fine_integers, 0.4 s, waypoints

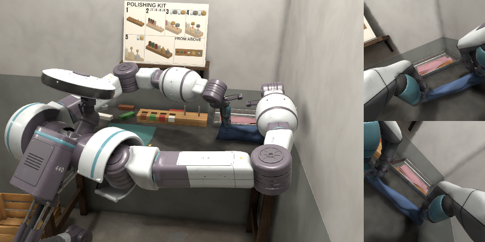R 822 -487 909, 16 -15 -98, 90 43 9, 0, tips 21 54 154, 31 70 156, 6 59 154. L 751 -318 908, 19 -15 -97, -89 -44 -10, 1, tips 20 -48 154, 30 -64 155, 6 -73 153. Base. Camera -586 -866 1582, 78 46 -43, 52 -85 3
82249,-48720,90890,15717,24628,-548,0,2128,5412,15366,3062,7049,15637,555,5907,15442,75096,-31753,90780,26142,-16520,3733,55,1992,-4788,15350,2978,-6433,15539,593,-7333,15328,0,0,0

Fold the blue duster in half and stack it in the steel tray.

83282,-48177,93137,15712,24617,-529,59,2201,6582,15007,2956,5773,15182,598,5638,15291,76162,-31179,93048,25978,-16521,3304,0,2223,-5968,14974,2907,-5242,15128,596,-7288,15322,-33,-15,3
